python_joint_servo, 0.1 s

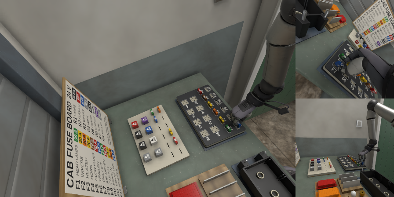R joints 144 40 -52 138 -57 48 -6, 255 -352 62, 0 0 -100, 100 -3 0, 0, tips 13 29 104, 14 47 105, 6 37 55, -8 35 49. Torso joints 826. Base. Camera 619 -99 737, -7 -64 -77, -93 32 -19
arm.servo_j([2.520, 0.706, -0.905, 2.402, -0.989, 0.845, -0.098])
arm.gripper.move(0.000)
arm.move_thumb(0.013, 0.029, 0.104)
arm.move_index(0.014, 0.047, 0.105)
arm.move_middle(0.006, 0.037, 0.055)
arm.move_ring(-0.008, 0.035, 0.049)
torso.move(0.826)
base.move(0.000, 0.000, 0.000)

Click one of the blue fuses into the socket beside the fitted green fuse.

arm.servo_j([2.509, 0.719, -0.896, 2.393, -0.984, 0.847, -0.107])
arm.move_thumb(0.013, 0.036, 0.102)
arm.move_index(0.014, 0.040, 0.103)
